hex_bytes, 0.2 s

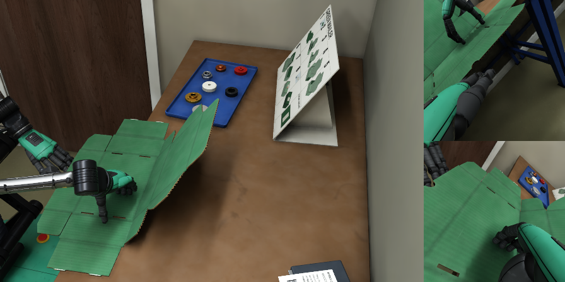R -254 860 796, 1 100 1, 24 -1 97, 82, tips 15 -4 124, 21 94 126, 4 93 124, -12 95 122, -28 96 107. L -488 930 974, 7 100 -4, -87 8 49, 29, tips 55 -104 74, 27 -144 97, 5 -153 102, -17 -145 97, -39 -121 88. Base. Camera 1656, 0 64 77, 100 0 0

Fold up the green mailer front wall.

8008008008008008004BC7FA7F07FC8008008008008008008008008008008008007F97E3801800800800B23800800800800800800800800800800800800800800800800800800
